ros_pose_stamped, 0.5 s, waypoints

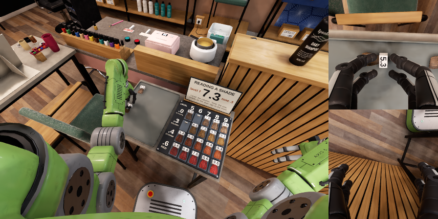R 357 -504 75, 0 0 -100, 0 100 0, 126, tips 18 -74 147, 18 74 147, -18 74 147, -18 -74 147. L 541 300 38, 0 0 -100, 97 -24 0, 23, tips 19 20 147, 18 -20 147, -18 -19 146, -18 19 146. Base. Head 10 56. Camera 102 12 700, 54 10 -83, 18 -98 0
right_pose: {position: {x: 0.3567, y: -0.5040, z: 0.0752}, orientation: {x: 0.000, y: -1.000, z: -0.001, w: 0.000}}
right_gripper: {position: 0.1261}
right_thumb: {thumb_x: 0.0185, thumb_y: -0.0738, thumb_z: 0.1467}
right_index: {index_x: 0.0184, index_y: 0.0736, index_z: 0.1467}
right_middle: {middle_x: -0.0184, middle_y: 0.0736, middle_z: 0.1467}
right_ring: {ring_x: -0.0184, ring_y: -0.0736, ring_z: 0.1467}
left_pose: {position: {x: 0.5408, y: 0.3002, z: 0.0385}, orientation: {x: -0.787, y: -0.617, z: 0.000, w: 0.001}}
left_gripper: {position: 0.0232}
left_thumb: {thumb_x: 0.0185, thumb_y: 0.0196, thumb_z: 0.1470}
left_index: {index_x: 0.0184, index_y: -0.0196, index_z: 0.1467}
left_middle: {middle_x: -0.0184, middle_y: -0.0190, middle_z: 0.1463}
left_ring: {ring_x: -0.0184, ring_y: 0.0192, ring_z: 0.1464}
base: {forward: 0.0000, left: 0.0000, turn_left: 0.000}
head: {pan: 0.181, tilt: 0.982}

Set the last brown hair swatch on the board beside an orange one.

right_pose: {position: {x: 0.3569, y: -0.5039, z: 0.0752}, orientation: {x: 0.000, y: -1.000, z: -0.001, w: 0.000}}
left_pose: {position: {x: 0.5412, y: 0.3020, z: 0.0230}, orientation: {x: -0.786, y: -0.618, z: 0.000, w: 0.001}}
left_gripper: {position: 0.0230}
left_index: {index_x: 0.0184, index_y: -0.0195, index_z: 0.1468}
left_middle: {middle_x: -0.0184, middle_y: -0.0188, middle_z: 0.1462}
left_ring: {ring_x: -0.0184, ring_y: 0.0190, ring_z: 0.1463}
base: {forward: 0.0000, left: -0.0001, turn_left: 0.000}
